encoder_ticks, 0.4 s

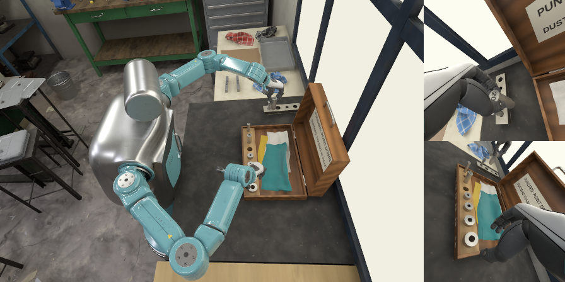R joints 102 50 -88 118 -102 57 -158, 493 -114 133, -1 0 -100, 64 77 -1, 51, tips 15 14 125, 21 79 126, 4 80 126. L joints 99 52 -80 96 54 -85 71, 620 330 157, 0 0 -100, -88 -48 0, 17, tips 16 -30 124, 21 -62 125, 4 -62 125. Torso joints 223. Base. Camera 461 -613 1005, -13 63 -77, 99 5 -12
3203,2613,1045,3393,886,2696,253,51,15,14,125,21,79,126,4,80,126,3173,2644,1136,3137,2663,1079,2852,17,16,-30,124,21,-62,125,4,-62,125,223,0,0,2048

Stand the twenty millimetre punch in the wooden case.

3201,2613,1044,3392,884,2694,253,51,15,14,125,21,79,126,4,80,126,3174,2635,1131,3273,2676,1059,2889,3,16,-48,118,20,-49,121,4,-56,123,224,0,0,2048
